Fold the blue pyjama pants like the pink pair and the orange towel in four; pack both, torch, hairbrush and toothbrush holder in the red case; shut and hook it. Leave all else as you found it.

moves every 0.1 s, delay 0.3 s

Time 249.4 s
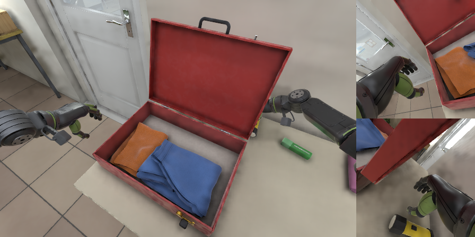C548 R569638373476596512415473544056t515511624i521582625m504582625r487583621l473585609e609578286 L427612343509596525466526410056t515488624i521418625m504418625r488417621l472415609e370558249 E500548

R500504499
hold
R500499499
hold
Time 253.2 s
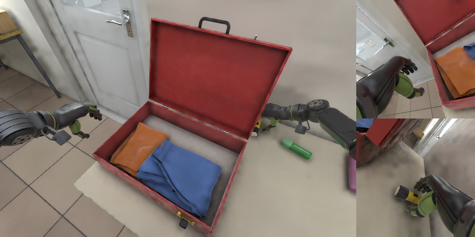C548 R590645371480597514422476557056t515511624i521582625m504582625r487583621l473585609e610580284 L427612343509596525466526410056t515488624i521418625m504418625r488417621l472415609e370558249 E500548

hold
Rt500506500i500495500m500495500r500495500l500496500
R500499499t500504500i500495500m500495500r500495500l500496500
Rt500504500i500495500m500495500r500495500l500496500
Ri500495500m500495500r500495500l500496500
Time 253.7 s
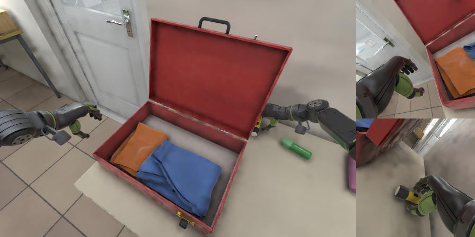C548 R590645371481597514422476557047t515516624i521578625m504578625r488578621l472581609e610580284 L427612343509596525466526410056t515488624i521418625m504418625r488417621l472415609e370558249 E500548

Rt500503500i500495500m500495500r500495500l500496500
Rt500503500i500495500m500495500r500495500l500496500
Rt500499500i500495500m500498500r500500501l500496500
Ri500495500m500501500r500501500l500495500
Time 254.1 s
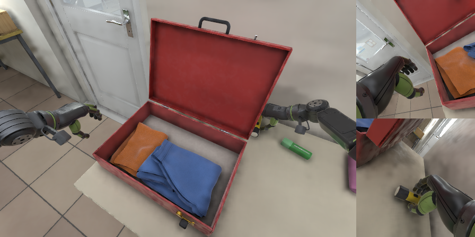C548 R590645371481597514422476557037t515520624i521572625m504572625r488573621l473576609e610580284 L427612343509596525466526410056t515488624i521418625m504418625r488417621l472415609e370558249 E500548

Ri500494500m500501500l500495500
Rt500509499i500496499m500497499r500498499l500493500
Rt501519496i500493497m500494498
Rt502526494i500490496m500492498r500497499
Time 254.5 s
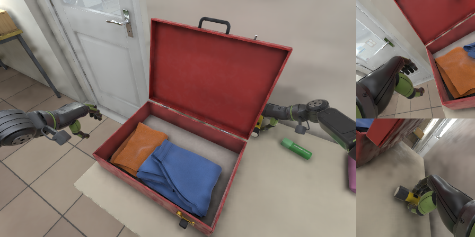C548 R590645371481597514422476557035t515519624i521567626m504571626r487571622l473571609e610580284 L427612343509596525466526410056t515488624i521418625m504418625r488417621l472415609e370558249 E500548

Rt502523494m500494498
R500500499i499488496m500493498l500499500
hold
Ri499487497
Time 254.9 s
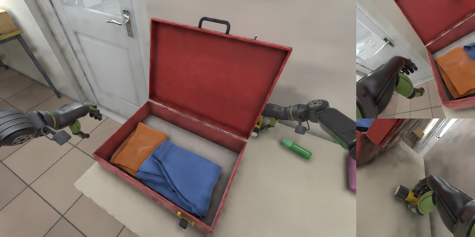C548 R590646371481597514422476557031t516522624i521566625m504569625r487570621l473565609e610580284 L427612343509596525466526410056t515488624i521418625m504418625r488417621l472415609e370558249 E500548

hold
hold
hold
R500501499
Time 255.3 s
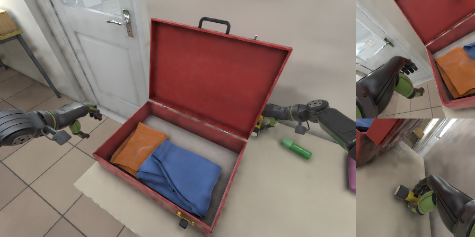C548 R590646372481597515422476557030t516523624i521567625m504569625r487570621l473564609e610580284 L427612343509596525466526410056t515488624i521418625m504418625r488417621l472415609e370558249 E500548

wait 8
R501491497t500521494i500487496
R503481495
R506472489500501500500e521483484
R509468480500502500500e528479475
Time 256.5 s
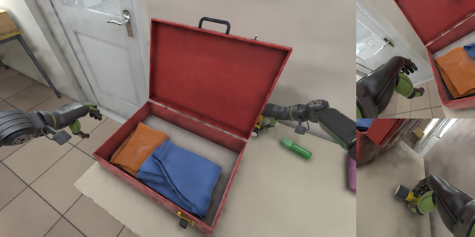C548 R590646372481597515422476557030t516523624i521567626m504569625r487570621l473564609e610580284 L427612343509596525466526410056t515488624i521418625m504418625r488417621l472415609e370558249 E500548

R512469471500504501500e531479466
R513474464500504501500
R509479462500504500500
R502483463500504500500
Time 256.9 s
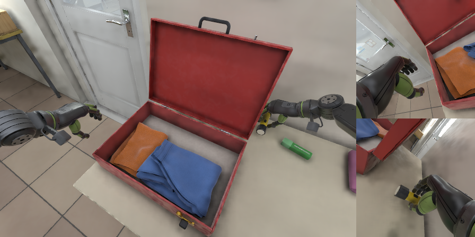C548 R592636367482597515422477558030t516522624i521566625m504569625r487570621l473564609e619574276 L427612343509596525466526410056t515488624i521418625m504418625r488417621l472415609e370558249 E500548

R495486462500505501500
R491488459500505501500
R487489457500505500500
R485490457500505500500
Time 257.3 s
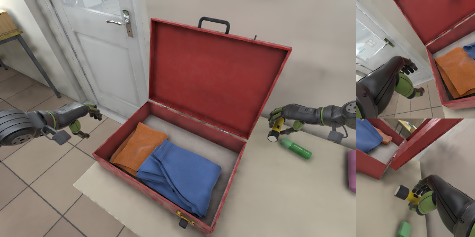C548 R596627352482597516426476563030t516522624i521566625m504569625r487570621l473564609e630565259 L427611343509596525466526410056t515488624i521418625m504418625r488417621l472415609e369558249 E500548

R483492459500505500500
R481494462499505500500
R477495467499505500500
R473496472500506500500
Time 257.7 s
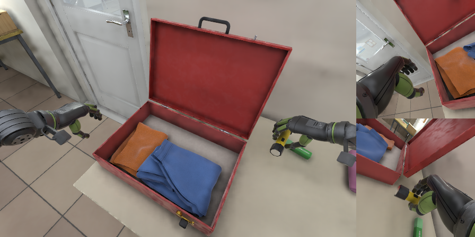C548 R591622334484597518432476569030t516522624i521566625m504569625r487570621l473564609e635555242 L427612344509596525466526410056t515488624i521418625m504418625r488417621l472415609e369558250 E500548

R472496479500505501500
R473496486499504501500
R474497490499504501500
R473498491500504500500
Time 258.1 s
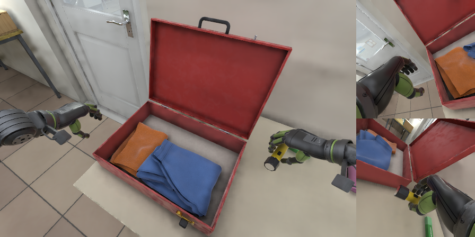C548 R580620319486597519439476575030t516522624i521566625m504569625r487570621l473564609e636548233 L427612344509596525466526410056t515488624i521418625m504418625r488417621l472415609e370558250 E500548

R469498493500505500500
R464497497500506500500
R463498503500509500500
R464498510500512500500
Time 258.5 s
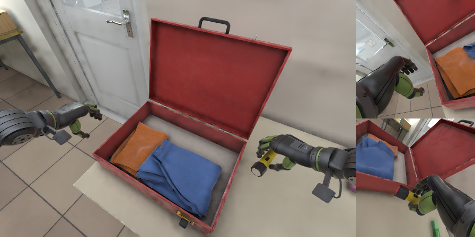C548 R570620314486597519443477579030t516522624i521566625m504569625r487570621l473564609e636548233 L427612344509596525466526410056t515488624i521418625m504418625r488417621l472415609e370558250 E500548

R463498515501513500500e488534547
R461499518501514500500
R459498520501514500500
R459499520500514500500
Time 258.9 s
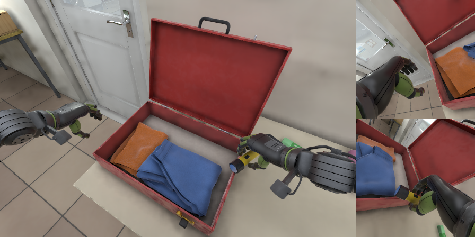C548 R553619317489597521455477586030t516522624i521566625m504569625r487570621l473564609e635559245 L427612344509596525466526410056t515488624i521418625m504418625r488417621l472415609e370558250 E500548

R461499519500514500500
R463499518500514500500e453529548
R467499518500515500500e451523542
R471499518500516500500e451519535
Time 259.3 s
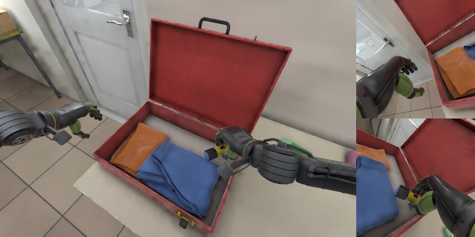C548 R538619324493597523472476593030t516522624i521566625m504569625r487570621l473564609e623577269 L427612344509596525466526410056t515488624i521418625m504418625r488417621l472415609e370558250 E500548

R474500518500517500500e451516529
R475502519500517500500e451513525
R477502520500516500500
R480503521501516500500
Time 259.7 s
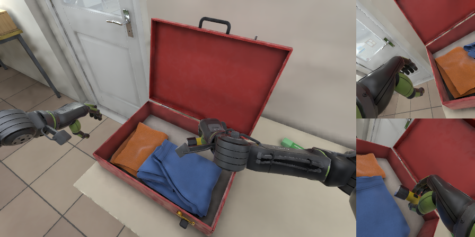C548 R523619333498597524494476597030t516522624i521566625m504569625r487570621l473564609e602587287 L427612343509596525466526410056t515488624i521418625m504418625r488417621l472415609e370558249 E500548

R483504520501517500500
R486506518500517500500
R490508515500515500500
R494512512500513500500
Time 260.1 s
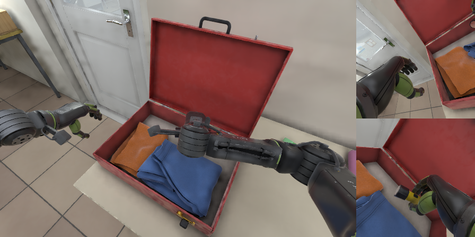C548 R512621343505597523521476595030t516522624i521566625m504569625r487570621l473564609e583592296 L427612343509596525466526410056t515488624i521418625m504418625r488417621l472415609e370558249 E500548

R498520510501510500500
R500528507501507500500e488507496
R501528504500505500500
R501521503500503500500
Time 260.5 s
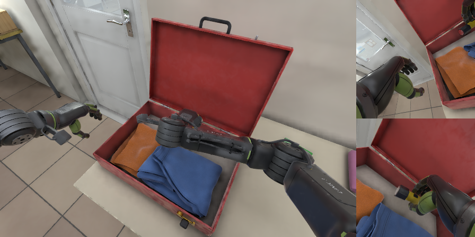C548 R508626349510597521541477588030t516522624i521566625m504569625r487570621l473564609e569594298 L428612343509596525466526410056t515488624i521418625m504418625r488417621l472415609e370558249 E500548

R501512501
Rt499522494i499487496m501493498r501499500
hold
hold
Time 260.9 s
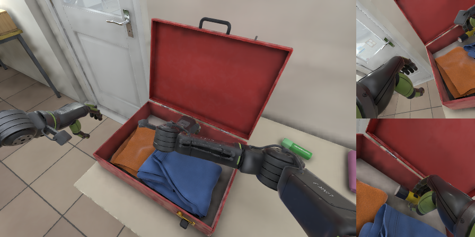C548 R508636352512597521547476585030t516522624i521566625m504569625r487570621l473564609e565598296 L428612343509596525466526410056t515488624i521418625m504418625r488417621l472415609e370558249 E500548

R501498499500501500500
hold
R501500499
R502502499
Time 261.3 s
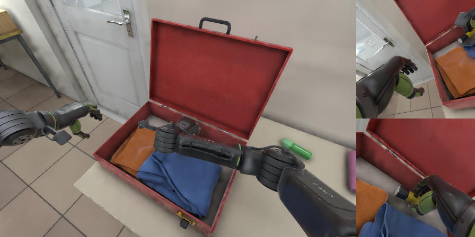C548 R509637352512597521547476585030t515522624i521566625m504569625r488570621l473564609e565598296 L428612343509596525466526410056t515488624i521418625m504418625r488417621l472415609e370558249 E500548

R503505500
R503506500
R503506500501500500500
R503505500t501522494
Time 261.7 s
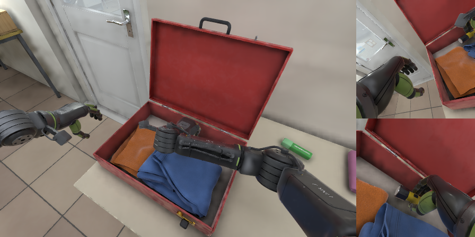C548 R509638352512597521547476585030t515522624i521566625m504569625r488570621l473564609e565599296 L428612343509596525466526410056t515488624i521418625m504418625r488417621l472415609e370558249 E500548

R503504499
R502503499500501500500
hold
hold
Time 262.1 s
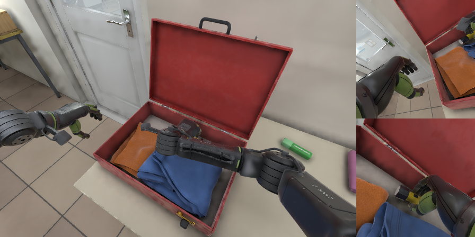C548 R510641352512597521547475585030t515522624i521566625m504569625r488570621l473564609e565600295 L428612343509596525466526410056t515488624i521418625m504418625r488417621l472415609e370558249 E500548

hold
R501499499
R501500499
R501502499t502522494r499498500
R501503499
R501502499
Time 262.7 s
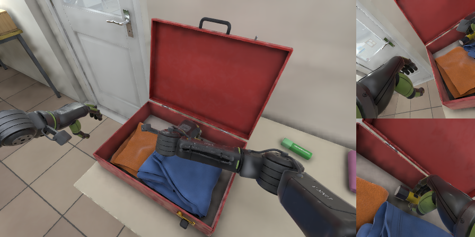C548 R510642352512597521548475584030t515522624i521566625m504569625r488570621l473564609e565600294 L428612343509596525466526410056t515488624i521418625m504418625r488417621l472415609e370558249 E500548

R501502499
R501502499
R501499499
hold
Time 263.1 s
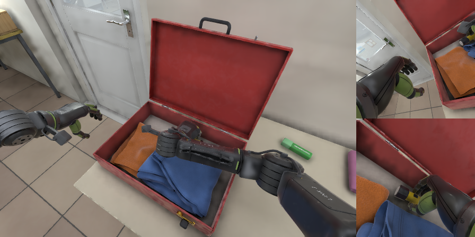C548 R510644352512597521548475584030t515522624i521566625m504569625r487570621l473564609e565601294 L428612343509596525466526410056t515488624i521418625m504418625r488417621l472415609e370558249 E500548

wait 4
Rt501519496i500489497m500494498l500499500
Rt500508499i500495499m500497499r500499500
Rt500499500i500501500m500501500r500501500l500501500
Rt500498500i500503500m500503500r500503500l500504500
Rt500496500i500505500m500505500r500505500l500506500
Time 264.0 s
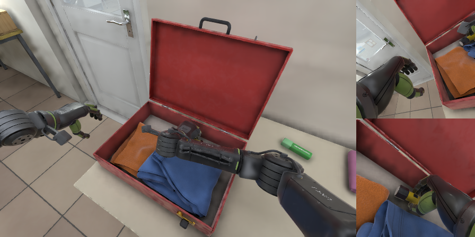C548 R510644352513597521548475584030t515522624i521566625m504569625r487570621l473564609e565601294 L428612343509596525466526410056t515488624i521418625m504418625r488417621l472415609e370558249 E500548

Rt500493500i500510500m500508500r500508500l500513500
Rt500496500m500506500r500505500l500513500
Rt500499500i500505500m500503500
hold
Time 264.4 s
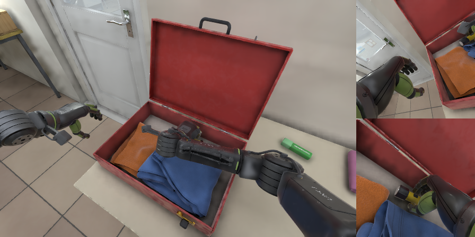C548 R510644352512597521548475584036t515519624i521570626m504572625r487573621l473567609e565601294 L428612343509596525466526410056t515488624i521418625m504418625r488417621l472415609e370558249 E500548

hold
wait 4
R500492499
R500484499500499501500
R500476498
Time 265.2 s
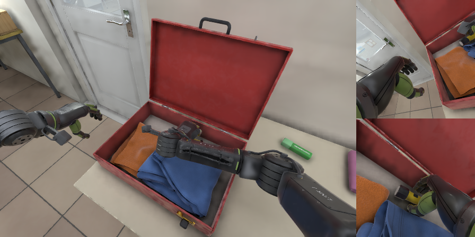C548 R510644352512597521548475584047t515516624i521578626m504577625r487578621l473580609e565601294 L428612343509596525466526410056t515488624i521418625m504418625r488417621l472415609e370558249 E500548

R500471497500499500500
R501469494500498500500
R503469492500496500500
R505470488500496500500e511489506
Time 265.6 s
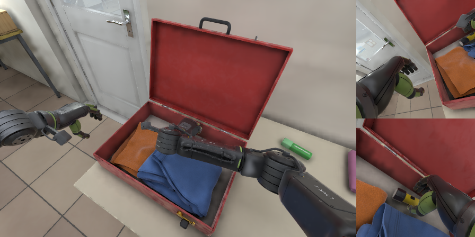C548 R510638352511597521548476585047t515516624i521578626m504577625r487578621l473580609e566599295 L428612343509596525466526410056t515488624i521418625m504418625r488417621l472415609e370558249 E500548

R507472485500495500500
R510476482500494500500
R511481480500493500500
R512485480500493500500
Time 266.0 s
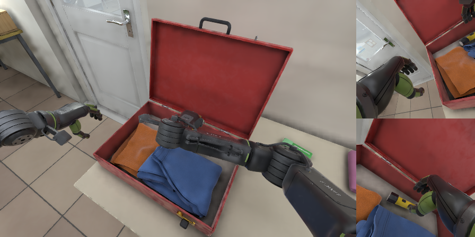C548 R510627350511597522544476586047t515516624i521578626m504577625r487578621l473580609e569596297 L428612343509596525466526410056t515488624i521418625m504418625r488417621l472415609e370558249 E500548

R513488481500494500500
R511492484499496500500
R508495488499497500500
R504498493
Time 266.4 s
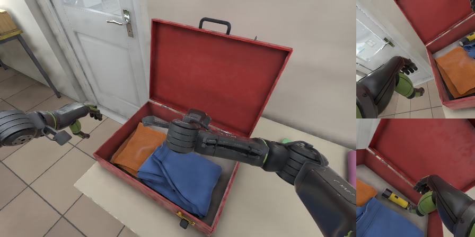C548 R514617341508597523535475591047t515516624i521578626m504577625r487578621l473580609e576594297 L428612343509596525466526410056t515488624i521418625m504418625r488417621l472415609e370558249 E500548

hold
hold
hold
B499500497
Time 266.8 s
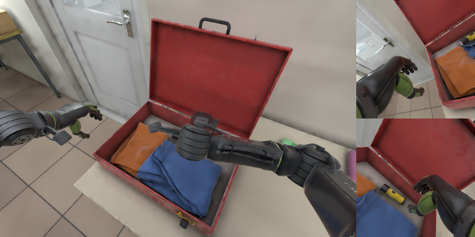C548 R518615336507597523530476592047t515516624i521578626m504577625r487578621l473580609e581594296 L427612343509596525466526410056t515488624i521418625m504418625r488417621l472415609e370558250 E500548

B497499487
B495497472
B492496457
B489496445
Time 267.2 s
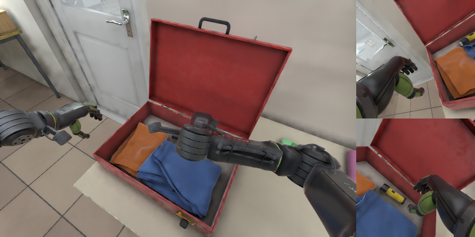C548 R518615336507597523530476592047t515516624i521578626m504577625r487578621l473580609e581594296 L427612343509596525466526410056t515488624i521418625m504418625r488417621l472415609e370558249 E500548

B487495436
B487494431
B486494428
B486495428
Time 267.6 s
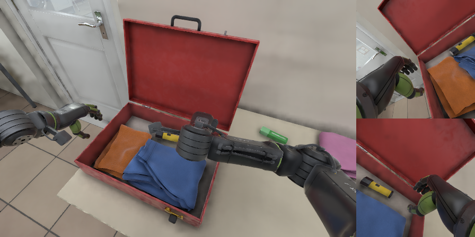C548 R518615336507597523530476592047t515516624i521578626m504577625r487578621l473580609e579594298 L428612343509596525466526410056t515488624i521418625m504418625r488417621l472415609e369558246 E500548

B487495431
B488495439
B490496449
B492497460
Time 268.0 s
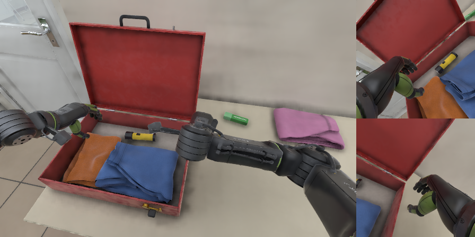C548 R517615336507597523530476592047t515516624i521578626m504577625r487578621l473580609e578594298 L427612343509596525466526410056t515488624i521418625m504418625r488417621l472415609e369558247 E500548

B495498474
B498499489
B500497498
B500491501
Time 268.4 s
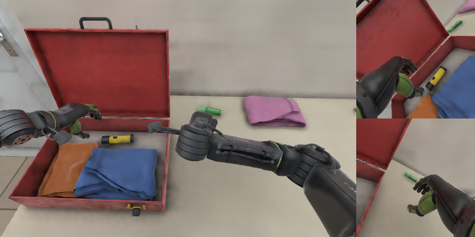C548 R517615336507597523530476592047t515516624i521578626m504577625r487578621l473580609e579594297 L427612344509596525466526410056t515488624i521418625m504418625r488417621l472415609e369558249 E500548

B500484500
B500478500
R505499498 B500471500
B500465500
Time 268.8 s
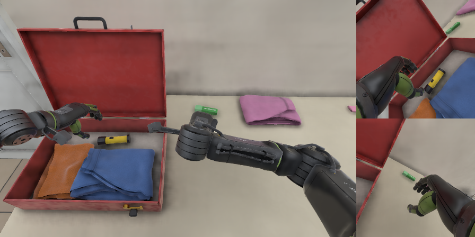C548 R518615336507597523530476592047t515516624i521578626m504577625r487578621l473580609e581594295 L428613343509596525467526410056t515488624i521418625m504418625r488417621l472415609e371558249 E500548

B500459500
B500454500
B500449500
B500444500
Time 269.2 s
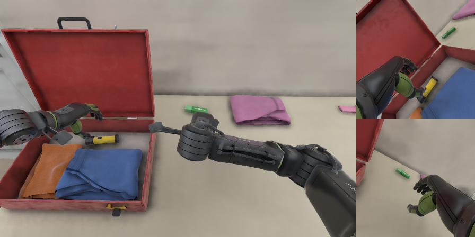C548 R518615336507597523530476592047t515516624i521578626m504577625r487578621l473580609e580594295 L428612343509596525466526410056t515488624i521418625m504418625r488417621l472415609e369558250 E500548

B500440500
B500437499
B500434499
B500431500
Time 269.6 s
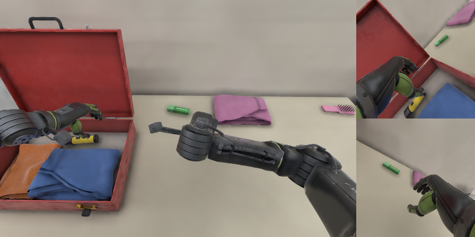C548 R518615336507597523530476592047t515516624i521578626m504577625r487578621l473580609e579594295 L428612343509596525466526410056t515488624i521418625m504418625r488417621l472415609e368558250 E500548

B500429500
B500427500
B500427500
B500427500
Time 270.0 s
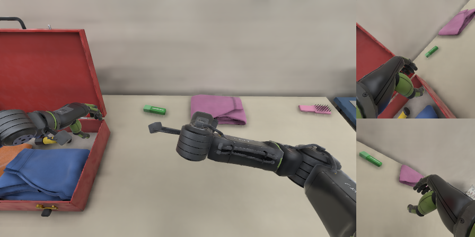C548 R518615336507597523530476592047t515516624i521578626m504577625r487578621l473580609e578594295 L428612343509596525466526410056t515488624i521418625m504418625r488417621l472415609e367558250 E500548

B500428500
B500429500
B500431500
B500433499
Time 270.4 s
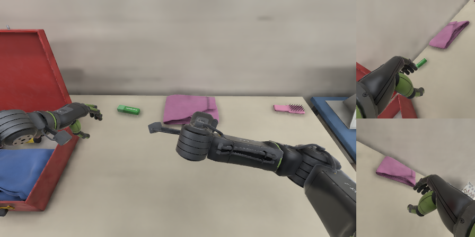C548 R518615336507597523530476592047t515516624i521578626m504577625r487578621l473580609e577594295 L427612343509596525466526410056t515488624i521418625m504418625r488417621l472415609e366558249 E500548

B500436500
B500440500
B500444500
B500449500
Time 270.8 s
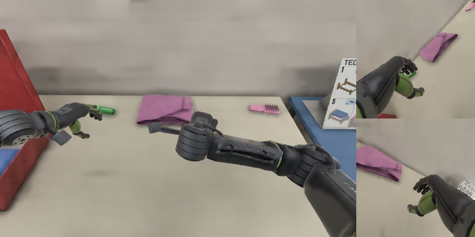C548 R517615336507597523530476592047t515516624i521578626m504577625r487578621l473580609e577594296 L427612343509596525466526410056t515488624i521418625m504418625r488417621l472415609e366558249 E500548

B500454500
B500459500
B500464500
B500471500
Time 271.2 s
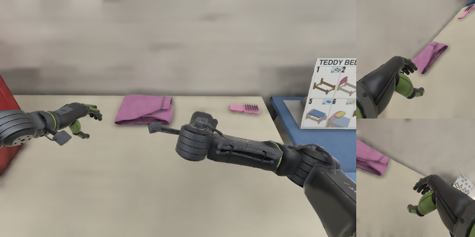C548 R517615336507597523530476592047t515516624i521578626m504577625r487578621l473580609e577594295 L427612343509596525466526410056t515488624i521418625m504418625r488417621l472415609e367558249 E500548

B500477500
B500484500
B500491500
hold
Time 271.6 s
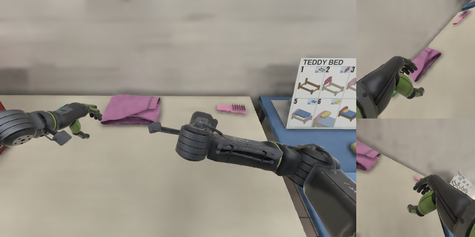C548 R517615336507597523530476592047t515516624i521578626m504577625r487578621l473580609e578594295 L427612343509596525466526410056t515488624i521418625m504418625r488417621l472415609e368558249 E500548

hold
hold
hold
hold
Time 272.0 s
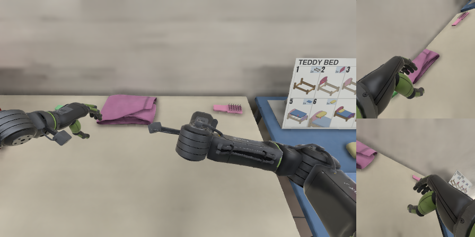C548 R517615336507597523530476592047t515516624i521578626m504577625r487578621l473580609e580594295 L427612343509596525466526410056t515488624i521418625m504418625r488417621l472415609e370558249 E500548

R508499508500499500500t500499500i500501500m500502500r500502500l500501500
R513499518499498500500t500493500i500507500m500507500r500507500l500507500
R519500529498497501500
R523501537498497501500
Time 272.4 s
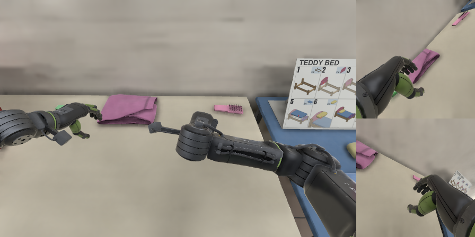C548 R518615336507597523530476592047t515516624i521578626m504578625r487578621l473580609e581594295 L428612343509596525466526410056t515488624i521418625m504418625r488417621l472415609e370558249 E500548

R526502540498497501500e521487498
R526503539498496501500
R526503539499496501500
R525504538499496501500
